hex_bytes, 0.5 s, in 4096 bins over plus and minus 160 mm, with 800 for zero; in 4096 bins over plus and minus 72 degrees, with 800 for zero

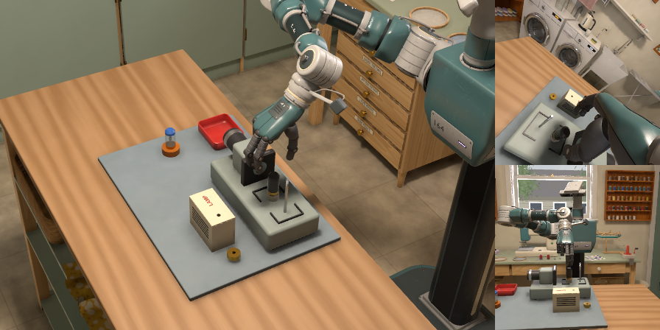R 86 1124 1321, -1 100 -1, -87 -1 -49, 64, tips 15 7 124, 24 86 125, 6 86 126, -10 40 66, -22 39 60. Base. Camera 1304, 2 65 76, 100 -3 0

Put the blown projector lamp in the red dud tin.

8007E4886800800800566800800800800800800800800800800800800800800800800800800
